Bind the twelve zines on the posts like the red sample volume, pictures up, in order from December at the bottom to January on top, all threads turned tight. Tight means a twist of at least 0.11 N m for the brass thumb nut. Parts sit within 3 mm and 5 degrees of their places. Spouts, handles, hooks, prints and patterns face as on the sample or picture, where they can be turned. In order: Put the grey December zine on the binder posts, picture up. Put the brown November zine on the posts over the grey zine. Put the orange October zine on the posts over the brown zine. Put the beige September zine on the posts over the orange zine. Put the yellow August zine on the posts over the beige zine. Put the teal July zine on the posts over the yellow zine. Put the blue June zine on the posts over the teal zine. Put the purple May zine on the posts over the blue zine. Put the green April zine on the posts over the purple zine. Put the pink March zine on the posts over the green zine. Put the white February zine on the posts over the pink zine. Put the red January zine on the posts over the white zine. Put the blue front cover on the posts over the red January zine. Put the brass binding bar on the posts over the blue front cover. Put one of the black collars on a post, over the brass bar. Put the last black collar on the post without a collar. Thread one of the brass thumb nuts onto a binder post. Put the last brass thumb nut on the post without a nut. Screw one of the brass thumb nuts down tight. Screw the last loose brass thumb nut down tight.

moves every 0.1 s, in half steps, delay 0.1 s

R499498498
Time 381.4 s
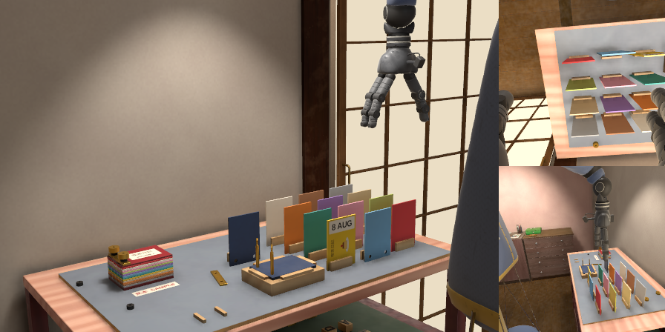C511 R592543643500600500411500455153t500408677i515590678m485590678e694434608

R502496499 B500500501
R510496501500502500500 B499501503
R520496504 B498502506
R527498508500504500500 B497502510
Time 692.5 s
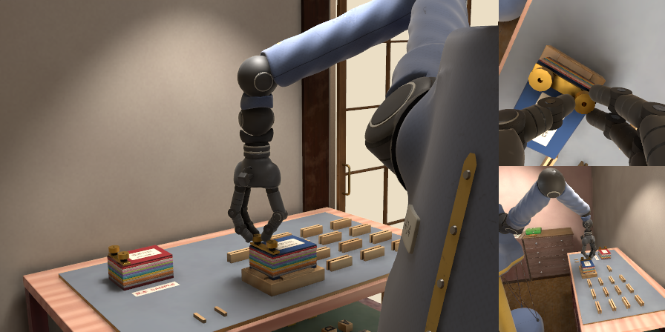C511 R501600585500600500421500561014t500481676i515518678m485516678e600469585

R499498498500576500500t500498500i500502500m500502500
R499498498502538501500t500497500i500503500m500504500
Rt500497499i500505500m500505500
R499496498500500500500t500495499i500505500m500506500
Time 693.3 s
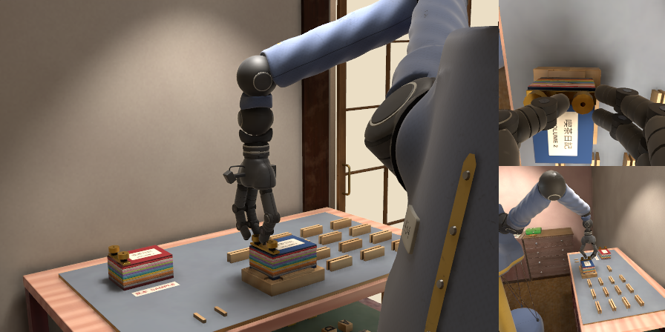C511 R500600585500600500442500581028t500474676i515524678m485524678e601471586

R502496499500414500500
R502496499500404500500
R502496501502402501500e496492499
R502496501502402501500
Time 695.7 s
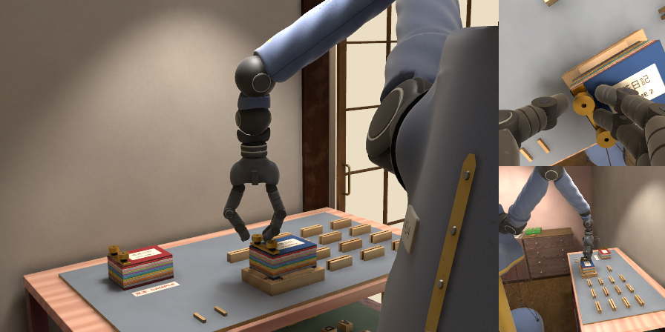C511 R499600585500600500598500519028t500474676i515524678m485524678e588449577

R503500497499398502500
R503498497499400502500e488492497
R503498497502402501500
R503498497502402501500t500505500i500496500m500496500
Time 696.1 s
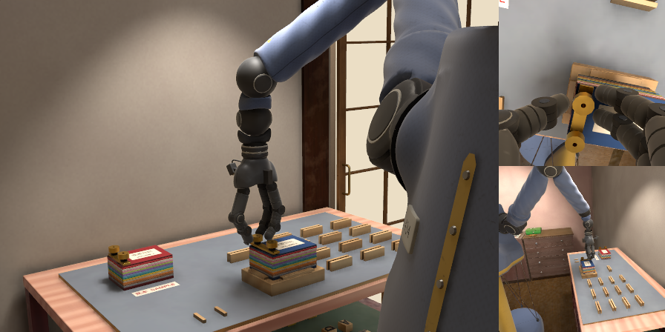C511 R500600585500600500560500580028t500474676i515524678m485524678e586445575

R503498497500402500500t500511500i500489500m500489500
R503498497500404500500t500505498i500497499m500496499
R502498499499434502500t500499500i500497500m500497500
R502498499t500503499i500499500m500499500
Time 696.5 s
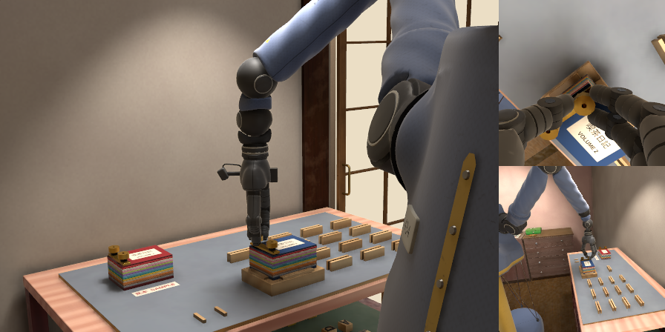C511 R500601584500600500500500600018t500479676i515519677m485519678e583442573

R500498500500528500500t500511497i500493498m500493498
R501498498500570500500t500518494i500488496m500487496
R498496499500592500500t500520492i500486495m500485494
R500496500500598500500t500518492
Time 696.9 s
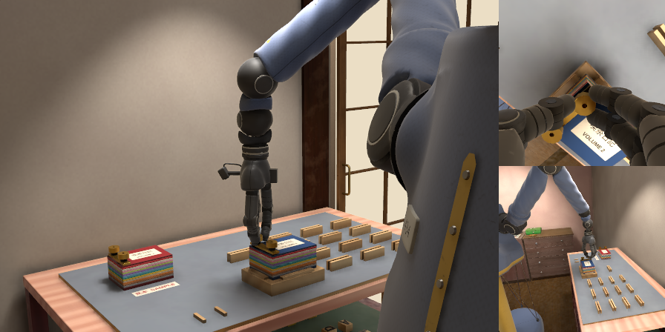C511 R500601584500600500539500592012t500482676i515517677m485517677e585444574

R500496500500600500500i500486495
R501496498500600500500e514528517
R501496498500600500500
R502496501500602500500
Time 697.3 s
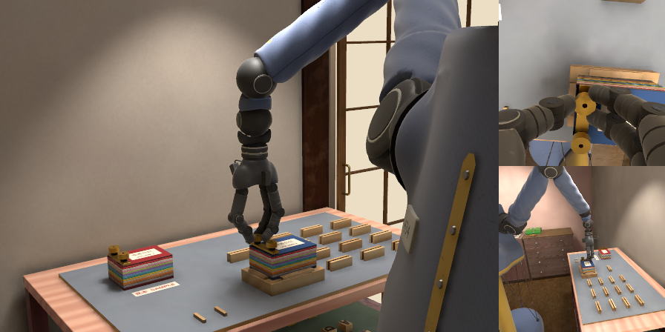C511 R499601585500600500590500543012t500482676i515516677m485516677e588448577

R502496501498602499500
R502496501498602499500
R502496499501602498500
R502496499501602498500
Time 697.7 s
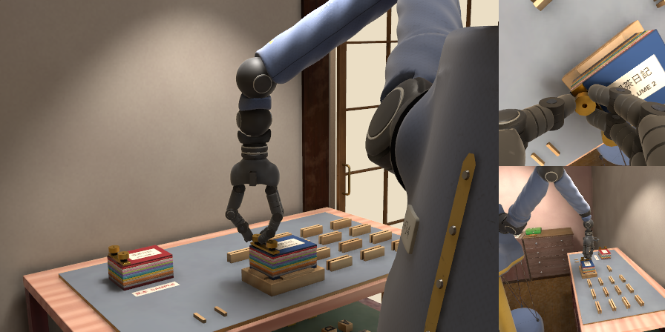C511 R499601585500600500595500470012t500482676i515516677m485516677e590452579

R502496499500602500500
R502496501500602500500e514528515
R504496499500602500500
R502496499500602500500
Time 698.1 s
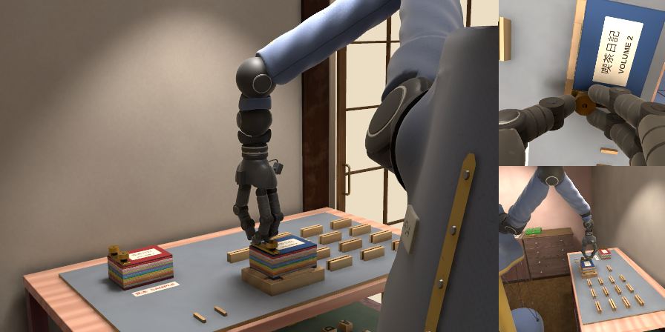C511 R500601586500600500542500409012t500482676i515516677m485516677e593457581

R502496499500600500500
R502496499500600500500
R503496497500598500500
R503496497500598500500
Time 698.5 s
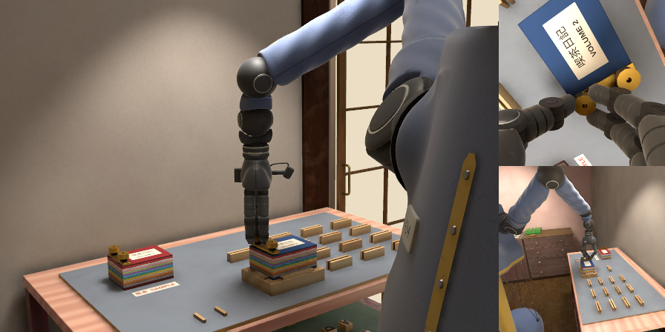C511 R500601586500600500480500402012t500482676i515516677m485516677e595460582

R501496496498598499500
R501496496498598499500t500515494i500489496m500488496e509526511
R501496496500598500500t500513495i500491497m500490497
R501496496500598500500
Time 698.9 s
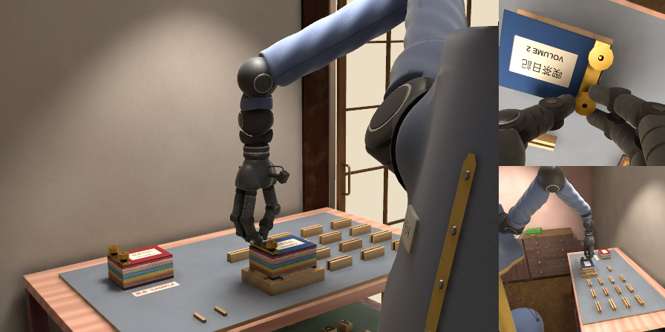C511 R501601585500600500421500438012t500482676i515516677m485517678e598464583

R501496496500598500500t500515494i500489496m500488495
R501496496500598500500t500517493i500488495m500486494
R501496496500600500500t500518492i500487495m500485494
R499496496498600499500i500488495
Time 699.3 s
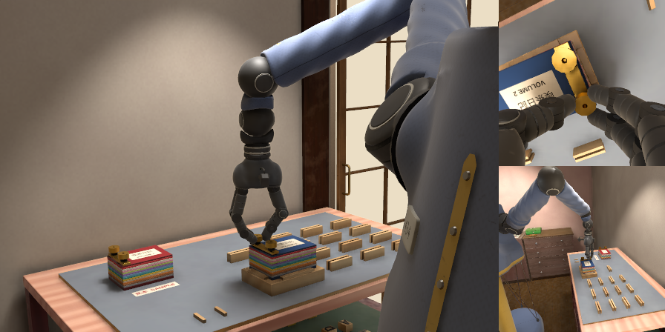C511 R501601585500600500400500504012t500482676i515516677m485518678e599467584

R499496496498600499500m500484494e503524511
R499496498500600500500
R500496500500598500500i500492497m500481493
R502496501500590500500i500496498m500479492
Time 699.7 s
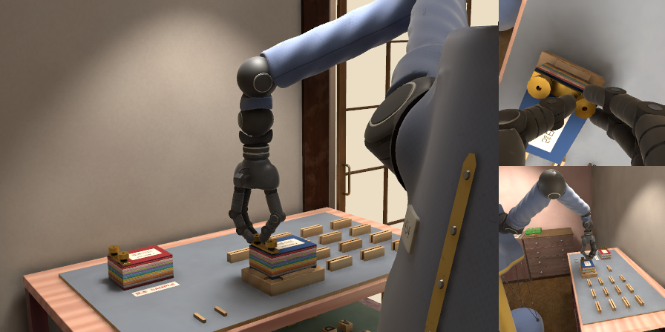C511 R500601584500600500427500568010t500483676i515509676m485520679e600470586

R504496501500556500500
R504496501501522498500i500500499
hold
Ri500502501m500478491
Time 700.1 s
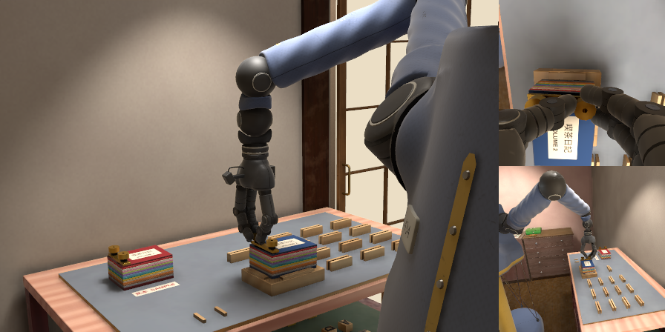C511 R500601584500600500446500584009t500483676i515508675m485521679e600471586

R506498502
hold
Rt500513495m500484494
Rt500504499i500501500m500495499
Rt500499500m500501500
Rt500498500i500502500m500502500
R506498502500500500500t500497500i500504500m500503500
Rt500496499i500506500m500504499
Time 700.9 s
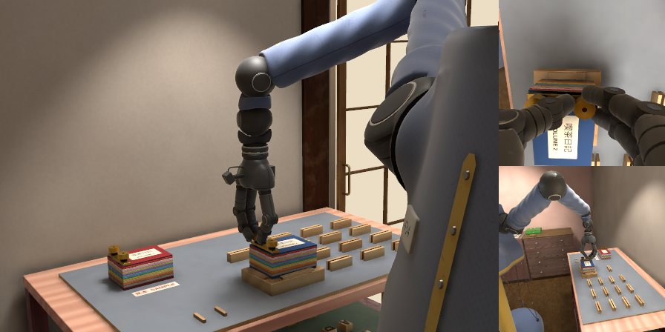C511 R500601584500600500446500584015t500480676i515510675m485523679e600471586

Rt500494500i500513502
R504498499t500494500i500515502m500501499
Rt500497501i500514503
Ri500508502m500499500
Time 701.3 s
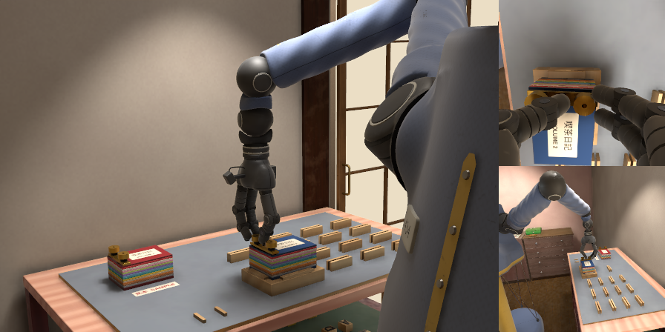C511 R500601585500600500446500584030t500473676i515527678m485526678e600471586

R501496498500490500500i500501501
R501496498500456500500i500497500
R502498499500420500500e496496499
R502498499500404500500
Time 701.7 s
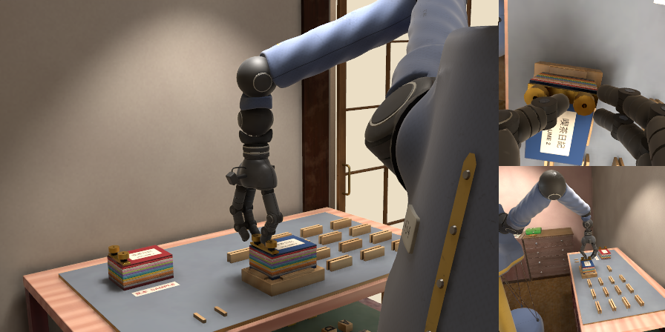C511 R501601585500600500424500565029t500474677i515525678m485525678e600470586

R502498501502402501500t500502500i500498500m500499500
R502496501502402501500t500511500i500490500m500490500
R500496500500400500500t500504499i500498499m500498499
R500496500500422500500t500503500i500497500m500498500
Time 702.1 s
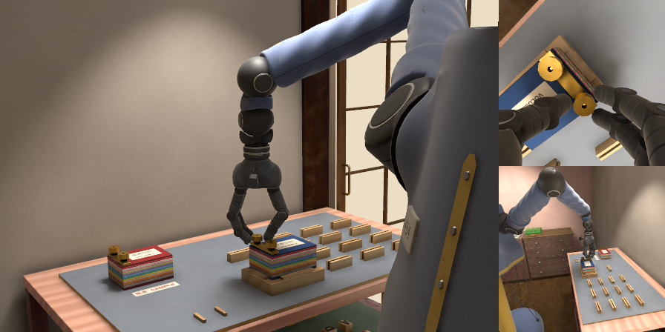C511 R501601585500600500400500499018t500480677i515520678m485520678e599467584

R500498500500460500500i500495500m500495500
R501498498500510500500i500496500m500496500
R501498496500560500500i500495500m500495500
R501498496500590500500t500504498i500498499m500498499e509524511
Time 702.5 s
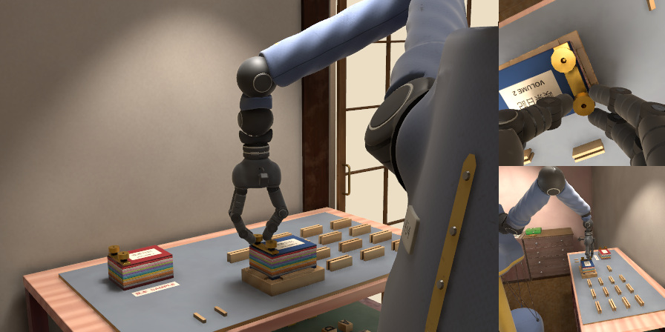C511 R501601585500600500400500500016t500479677i515517678m485518678e598466584

R501498496500600500500t500513495i500492497m500491497
R501496496500600500500t500521491i500487495m500484494
R501496496500600500500t500523490i500486494m500480492
R501496498500594500500m500479491
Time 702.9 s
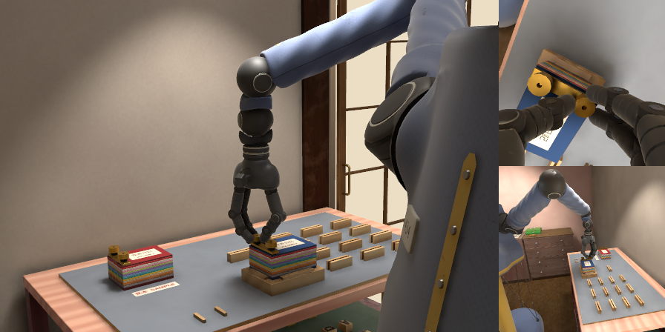C511 R500601584500600500431500572011t500483676i515512677m485519678e600470586

R502496501500564500500t500520491i500489495
Ri500491496
hold
hold
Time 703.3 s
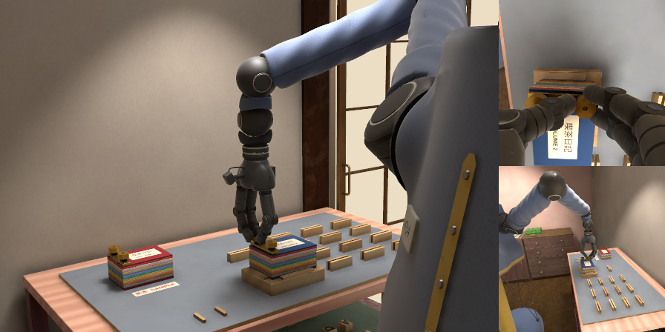C511 R500601584500600500446500584011t500482676i515511676m485520679e600471586

Rt500511496i500496499m500488496
Rt500501500i500499500m500499500
Rt500499500i500501500m500501500
Rt500498500i500503500m500502500
Rt500497500i500504500m500503500
Rt500495499i500510500m500505499
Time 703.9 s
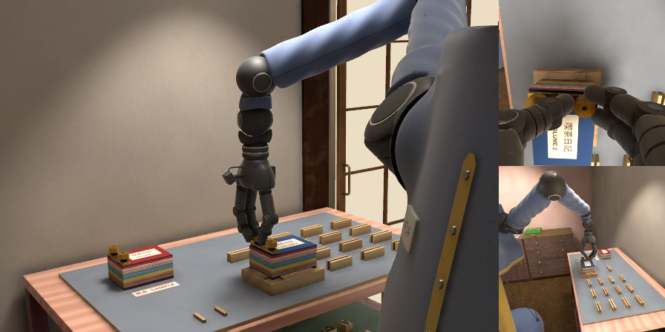C511 R500601584500600500446500584016t500479676i515513676m485522679e600471586

Rt500494500i500512501m500503500
Rt500496500i500512501m500501499
R501496496500500500500i500509502
Ri500502501
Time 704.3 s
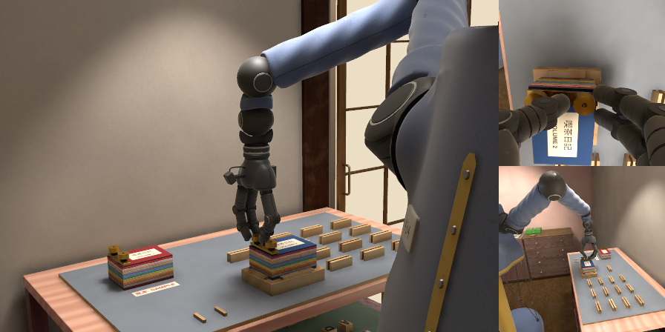C511 R501601585500600500446500584029t500474676i515526678m485525678e601471586

R501490498i500498500
R501476498i500497500
R497450495500498500500
R493424489500494500500
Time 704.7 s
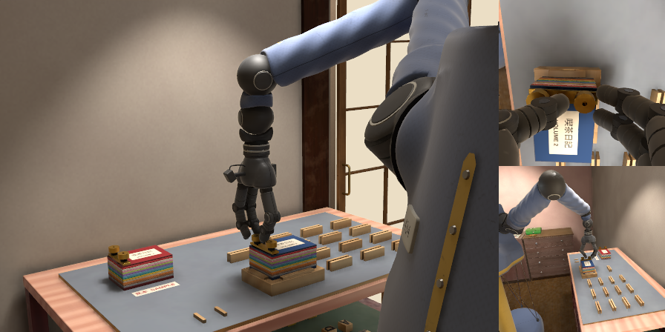C511 R500598584500600500446500584029t500474676i515525678m485524678e602469585

R483414478500486500500e498484491
R465426463500476500500
R452442450500466500500
R447454447501462498500
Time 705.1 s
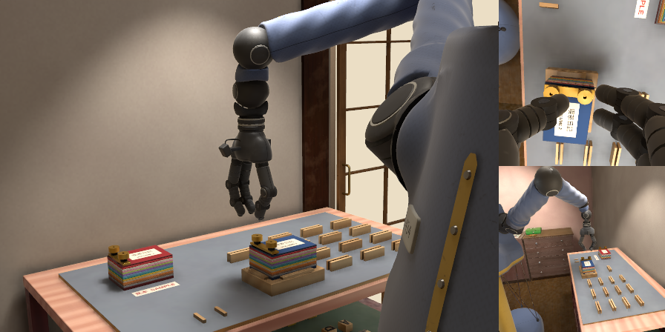C511 R495582579499600500436499577028t500474676i515525678m485525678e599466584

R448458445501462498500
R448460445498464499500
R456464451498468499500e456490508
R469474464500476500500e464470494
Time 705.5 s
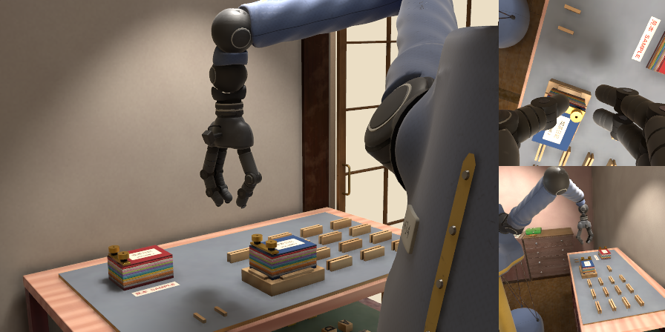C511 R484573568500600500418500557028t500474676i515525678m485525678e588465586

R483484478500486500500e479462485
R495490490e495478490
Re503496497
R502498499
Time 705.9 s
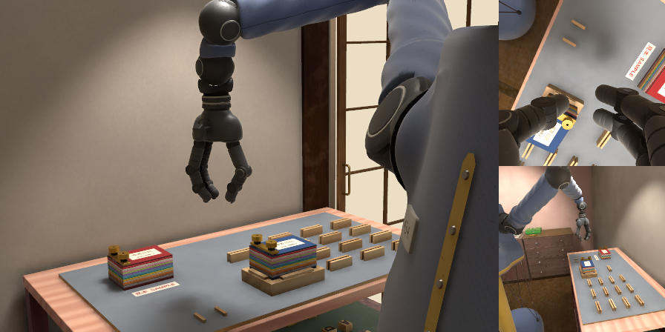C511 R481571565501600501413500549028t500474676i515525678m485525678e585459584

hold
hold
hold
hold
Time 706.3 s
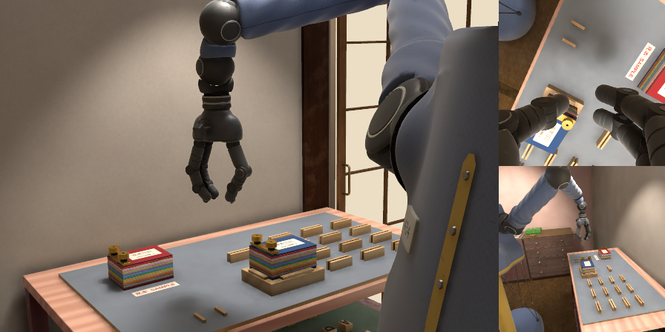C511 R481571565500600500413500549028t500474676i515525678m485525678e585459584

hold
hold
hold
hold
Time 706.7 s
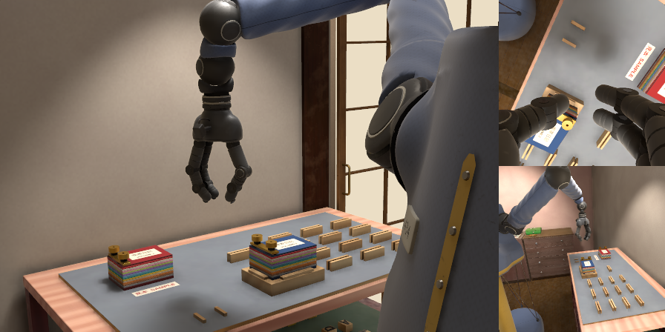C511 R481571565500600500413500549028t500474676i515525678m485525678e585460584

hold
hold
hold
hold
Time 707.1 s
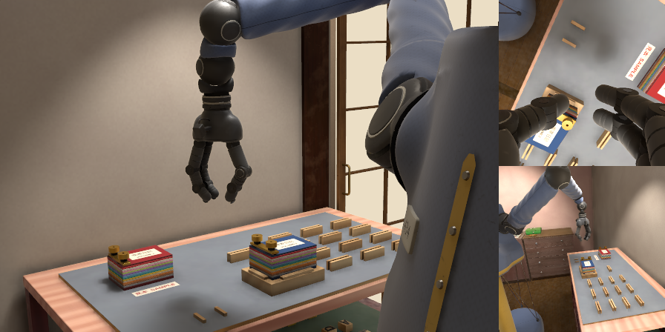C511 R481571565500600500413500549028t500474676i515525678m485525678e585460584

done
